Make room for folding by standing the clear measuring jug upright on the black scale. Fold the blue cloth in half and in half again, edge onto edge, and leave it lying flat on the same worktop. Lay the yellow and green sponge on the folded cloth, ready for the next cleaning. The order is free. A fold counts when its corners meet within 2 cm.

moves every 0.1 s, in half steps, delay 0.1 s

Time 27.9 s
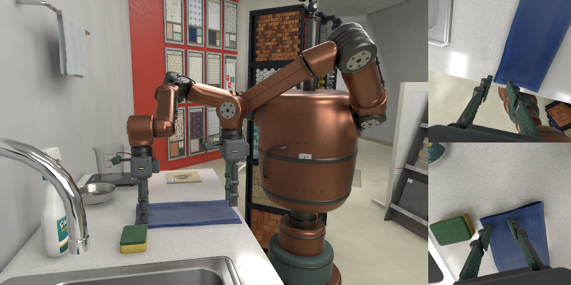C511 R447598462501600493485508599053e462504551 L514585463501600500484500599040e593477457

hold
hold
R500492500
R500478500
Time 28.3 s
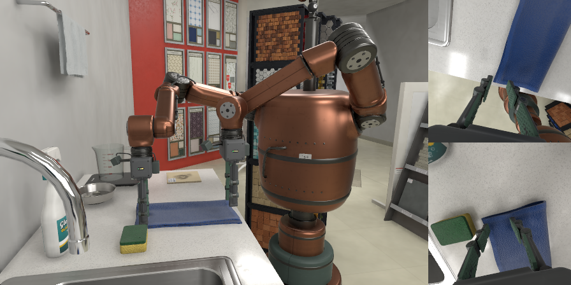C511 R447598462501600493485507599057e462504550 L514585463501600500484500599040e593477457

R500458500e504476507
R500440500e506468508
R502436499
R502444501
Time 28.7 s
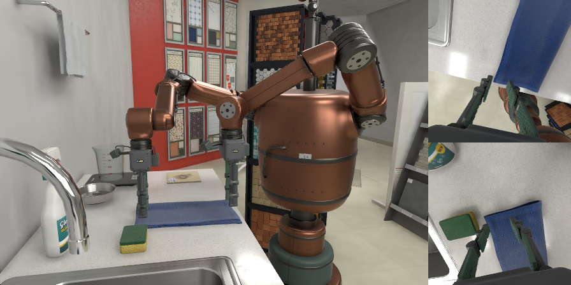C511 R447590462501600492485508599057e463499552 L514585463501600500484500599040e593477457

R501460498
hold
hold
hold
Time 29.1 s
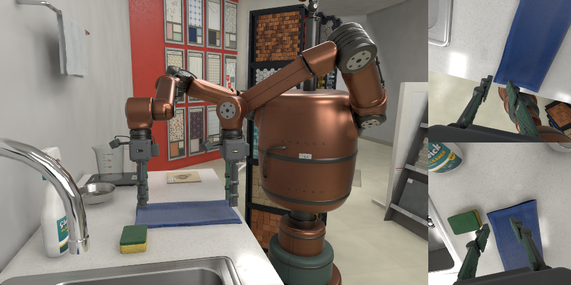C511 R447585462501600492485508599057e463497552 L514585463501600500484500599040e593477457

R502498501
hold
R501498502500498500483 L504498501
R499498502500492500500 L514494495
R499498502500482500500 L528492489
R499498504501472502500 L544486481
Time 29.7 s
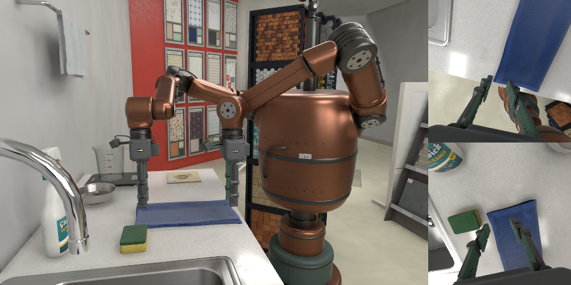C511 R447585462501600492482508598049e463498552 L515584463501600500484500599040e595476456

R498498506501462502500 L560482477e552474483
R498498508501456502500 L574478472e565468482
R498496508501454502500 L580476470e575468481
R498496508501454502500 L585476469e582470480
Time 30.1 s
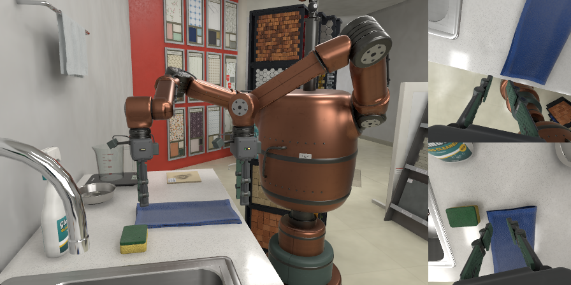C511 R447585463502600494457506590040e462499553 L527581458500600500484500599040e606471453

R498496508501454502500 L587476467e584474481
R498498508501452502500 L587476467e585476483
R498496508501452502500 L587474467e587480486
R498498508501452502500 L585474467e588482488
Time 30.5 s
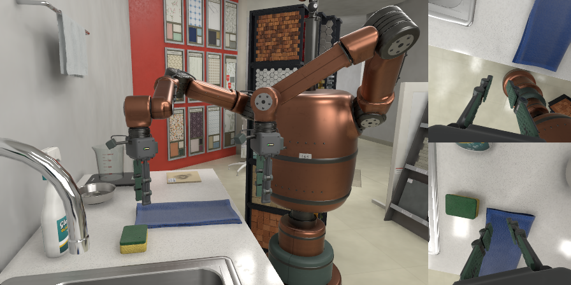C511 R446584464502600495436505577040e462500554 L540577453500600500484500599040e621466450

R498496508502454501500 L585474467e589486491
R498498508502454501500 L585474467e591488493
R496496507501454502500 L587476467e592492495
R498496508501452502500 L587476467e594496496
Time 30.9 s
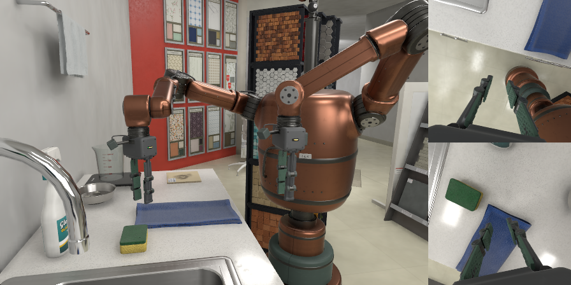C511 R446584465502600496417504556040e461501554 L555573447500600500484500599040e637464448

R498496508501452502500 L587476467e593498500
R498496508501452502500 L585474467e595502502
R496498507501454502500 L585474467e594504506
R496498507501454502500 L585474467e595508509
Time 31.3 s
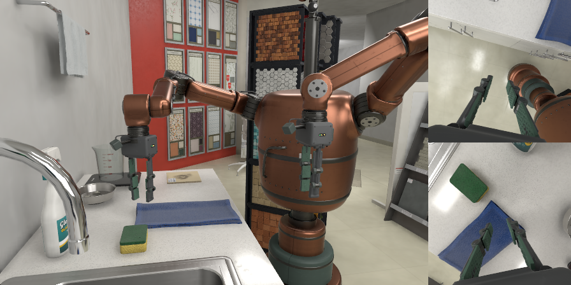C511 R445583467502600498405502530040e461501555 L570568441500600500484500599040e654465448

R498496508501454502500 L585476467500500500500e594512510
R498496508501454502500 L585476467e592516512
R498496508501454502500 L583476468e590520513
R496498507502454501500 L577478473501500498500e579522515
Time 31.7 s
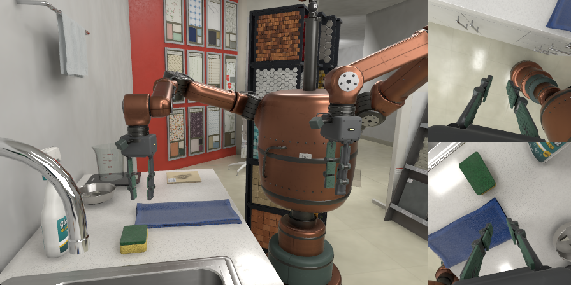C511 R445583468501600499400501503040e460502556 L585564435499600500484500599040e670467450

R496498507502458501500 L566480476
R497498505502464501500 L553486481
R499498504499474502500 L539488485
R501498502499484502500 L523494492e523516500
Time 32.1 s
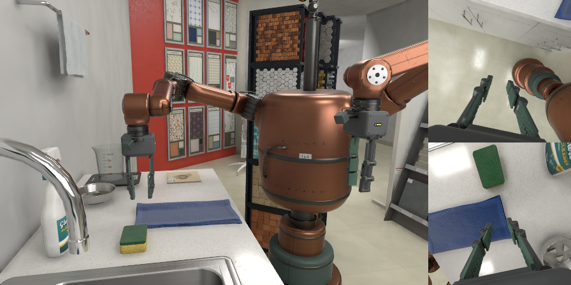C511 R444582469500600500403500477040e460502556 L597561431499600500484500599040e681471452

hold
hold
hold
hold
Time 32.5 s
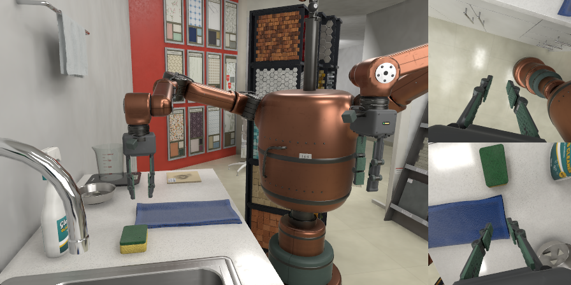C511 R444582469500600500403500474040e460502556 L598561430500600500484500599040e682473452

hold
hold
R502518501500504500500
R506540500501506498500
R508562500501508498500e498520491
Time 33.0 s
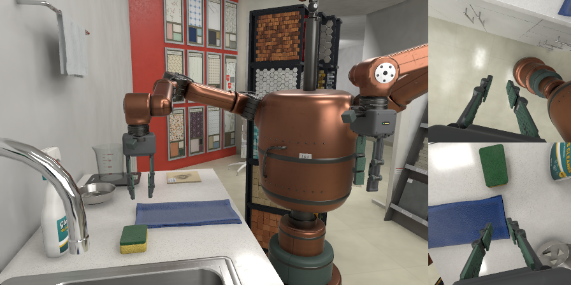C511 R444584469500600500403500475040e460504556 L598561430500600500484500599040e682473452

R508572500501508498500
R506566500500506500500
R504554501
R502532501
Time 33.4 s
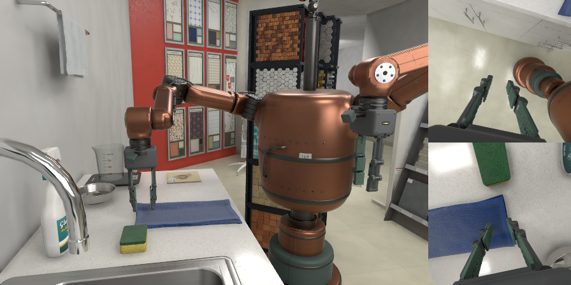C511 R446596469500600501402500479040e459508554 L598561430500600500484500599040e682472452

hold
hold
hold
hold
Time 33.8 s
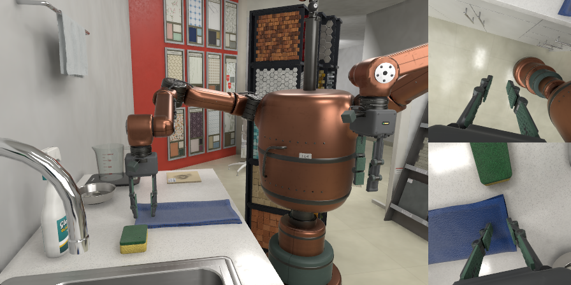C511 R446598469500600500402500479040e459509554 L598561430500600500484500599040e682472452

hold
R499502502
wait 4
R499504502
R499506502
R501508502
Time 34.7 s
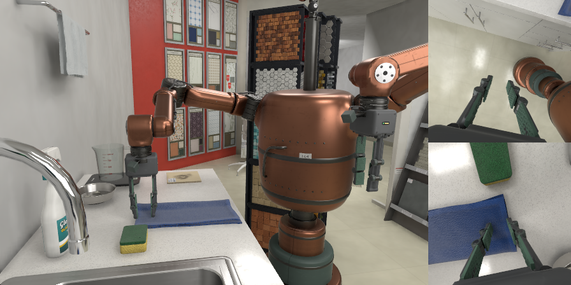C511 R446599469500600500402500479040e459509554 L598561430500600500484500599040e682472452

R506508502500502500490
R508508502500502500490
R510508503500500500490
R510508503500500500492
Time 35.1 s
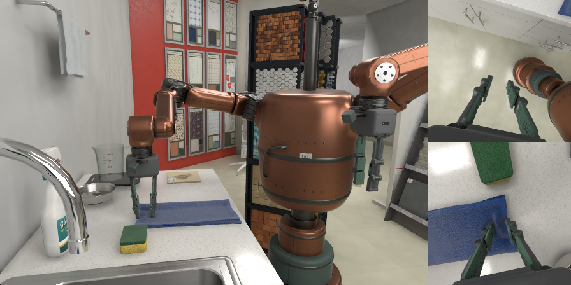C511 R447599469500600500402500480028e459509555 L598561430500600500484500599040e682472452

R510508503500500500490
R509508504
R507508504500500500493
R509508504
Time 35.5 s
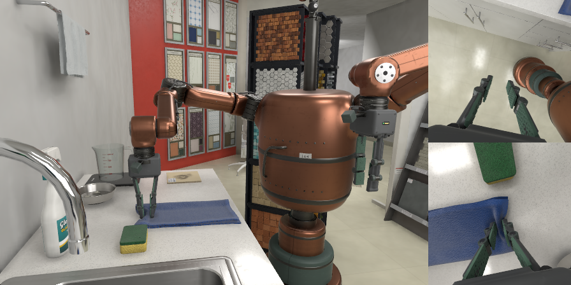C511 R448599469500600500402500480015e459509555 L598561430500600500484500599040e682472452

R510508503501500498492
R510508503
R510508503501500498495
R507508504500500500495
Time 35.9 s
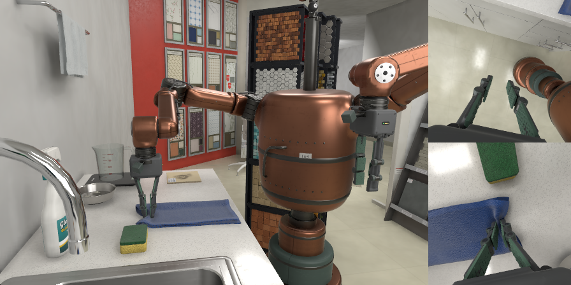C511 R449600470500600500402500480008e459509556 L598561430500600500484500599040e682472452

hold
hold
hold
hold
R515494504500500506500
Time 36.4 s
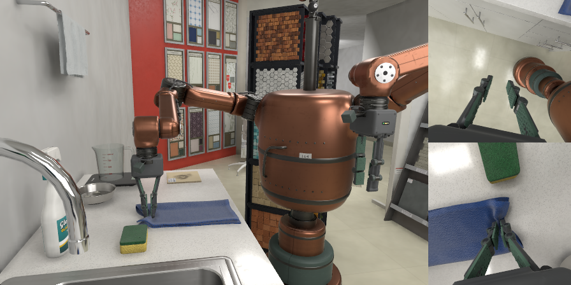C511 R450600470500600499402500480007e459509556 L598561430500600500484500599040e682472452

R531476506500502515500
R552454507498502524500
R566434507496504532500
R576426510497504536500
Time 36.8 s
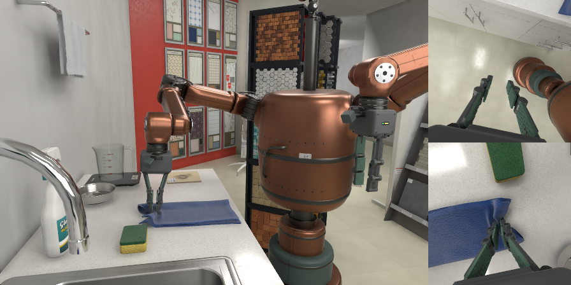C511 R458592471485599498403485482007e459503558 L598561430500600500484500599040e682472452

R582428509496504540500
R586436512495504542500
R588446511495506542500e538446458
R590458511495506542500
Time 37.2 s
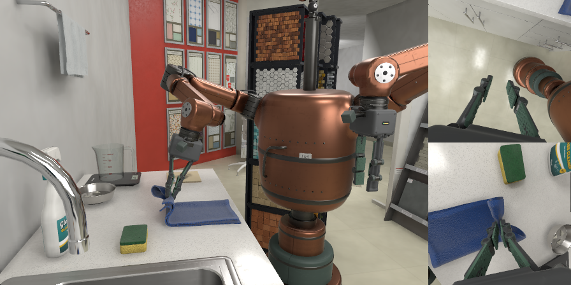C511 R471582473464593496408464485007e464493555 L598561430500600500484500599040e682472452

R592474512495506542500
R592492512495504544500
R592506512495506544500
R590522511495506544500
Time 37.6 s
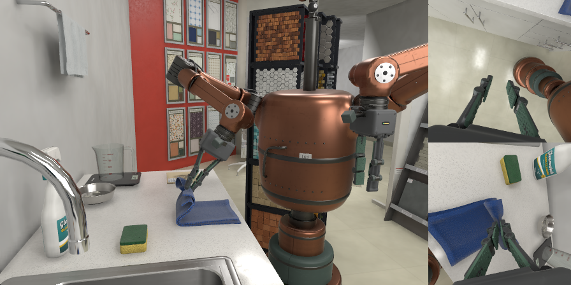C511 R487579475441581494420441489007e473489541 L598561430500600500484500599040e682472452

R591536509495506544500e600518371
R588550511495504542500e626516368
R582556511496504540500e647512373
R570556510498504531500e643506397
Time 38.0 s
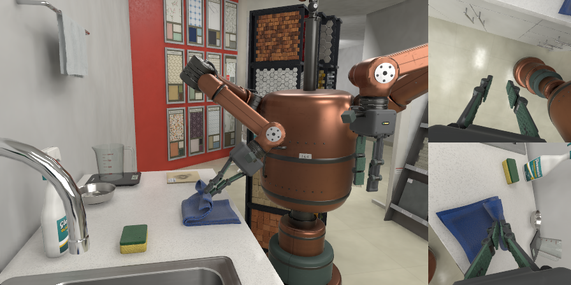C511 R504588476421561494440420494006e493491518 L598561430500600500484500599040e682472452

R558552509498504522500e614522422
R545544508e575528450
R537538508
R523524506
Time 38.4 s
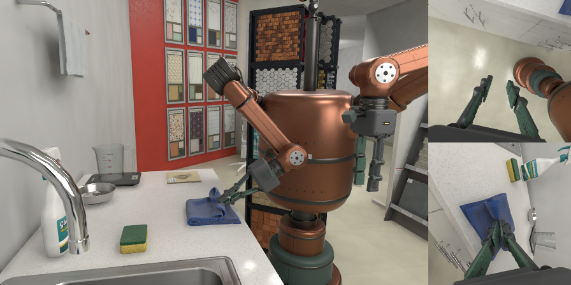C511 R511595478416555495446416495006e509495507 L598561430500600500484500599040e682473452

hold
hold
R500500500500500500517
R496494499
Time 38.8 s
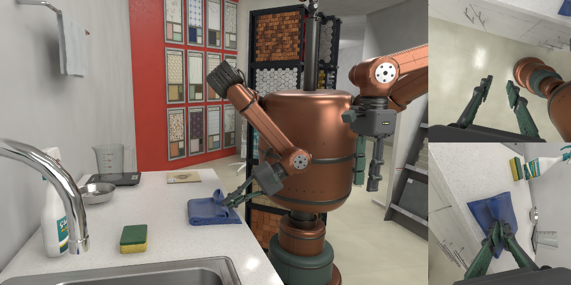C511 R513597478417555495445416495011e510497506 L598561430500600500484500599040e682473452

R492488500499500502530
R490482499
R487482501500500500533
R488482499
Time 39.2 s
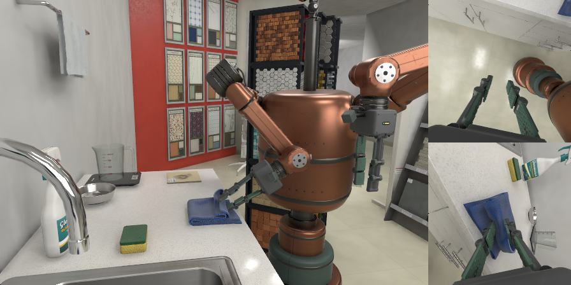C511 R511594478416554495446416495041e509495508 L598561430500600500484500599040e682473452

R492482500
R512484501
R536486503e539478492
R557486505e568470485
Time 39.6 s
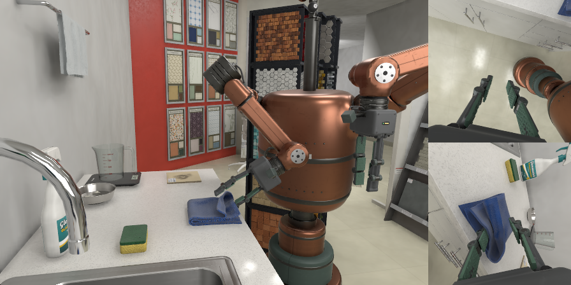C511 R512592478417555495445416495053e510492508 L598561430500600500484500599040e682473452

R565482505e566470486
R559470503500498492500e534464503
R547456504503498482500e496456522
R531434502503496472500
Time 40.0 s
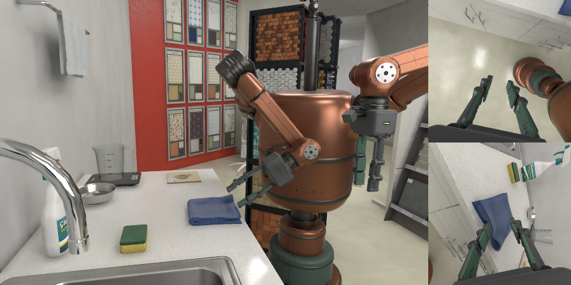C511 R523587478419558494442418494053e518486508 L598561430500600500484500599040e682472452

R520420503505498466500
R514424502504496470500
R510442501504498476500
R506466502502498486500
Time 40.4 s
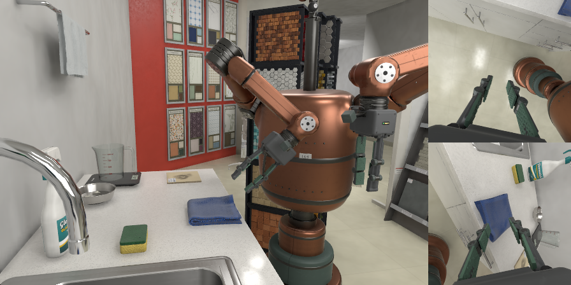C511 R526575479430572494429430491053e508476518 L598561430500600500484500599040e682472452

hold
R500496500501500498500
hold
hold
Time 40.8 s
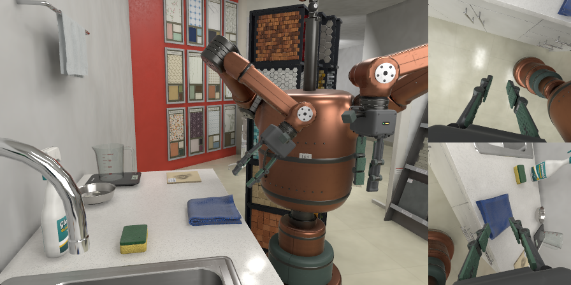C511 R526573478433574494427432491053e506475520 L598561430500600500484500599040e682473452

hold
R479500492499500496538
R455502482497498489500
R424504467495496480500
R402506456493494473500
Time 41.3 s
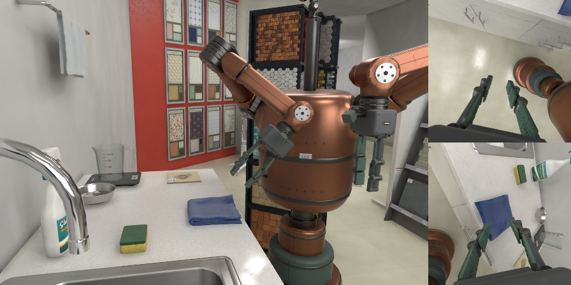C511 R520573476437577493423436491064e498476524 L598561430500600500484500599040e682473452

R387506449492494469500
R382504446490492466500e391528593
R380504446490492466500
R380504446490492468500
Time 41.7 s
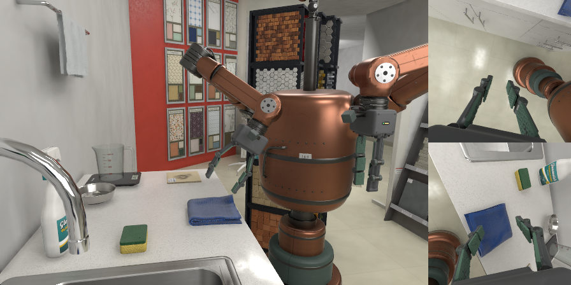C511 R503574468451586488414450490091e479481539 L598561430500600500484500599040e682473452

R380506446490492468500
R380504446490492468500
R380504446490494468500e451542553
R380504446490494468500e463540540
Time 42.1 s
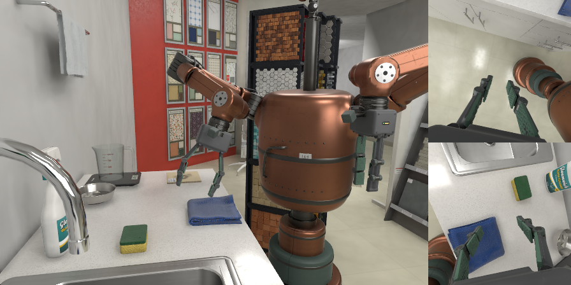C511 R480575457472594481405470488091e468488550 L598561430500600500484500599040e682473452

R380504444488494468500e469546523
R380504444488492468500e475552508
R384504447490492468500e483554493 L500498500
R393504451491494471500e492556475
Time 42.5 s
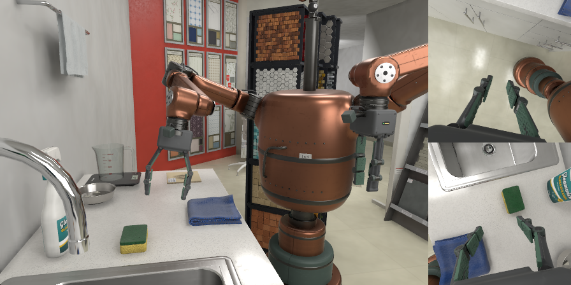C511 R461576448489596476402486486091e463497552 L598561430500600500484500599040e682473452

R414502459492494477500e499548467
R436502469494496484500
R463500482494498490500
hold
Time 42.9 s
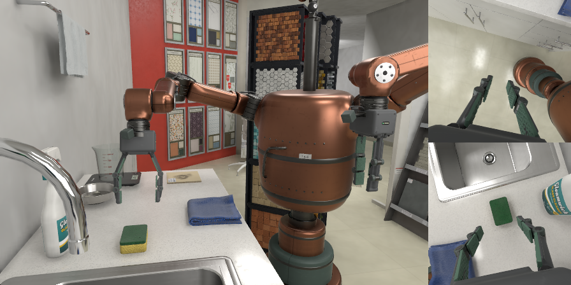C511 R447577442504596472401499483091e464504547 L598560430500600500484500599040e682473452

hold
R500498500499500502500
hold
hold
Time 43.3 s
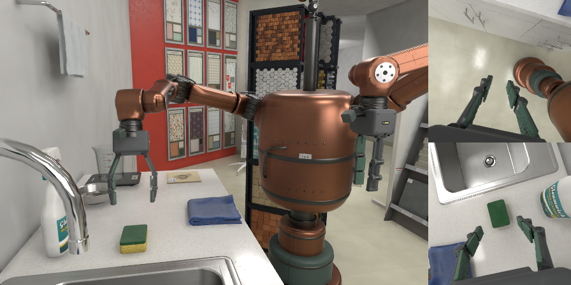C511 R445577441505596471401500483091e463505547 L598560430500600500484500599040e682473452

hold
R504516493
R504536485
R507564473
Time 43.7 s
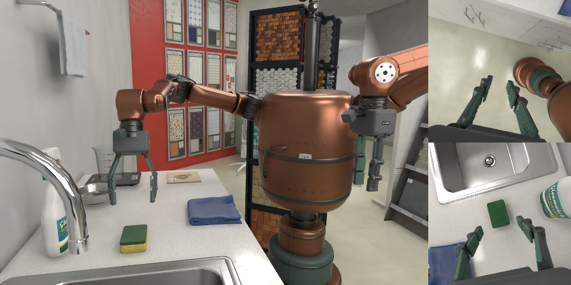C511 R446579440505596471401500483091e464506546 L598560430500600500484500599040e682473452

R509578467
R509580467e514542462
R507574473e514540464
R504562478e512536472
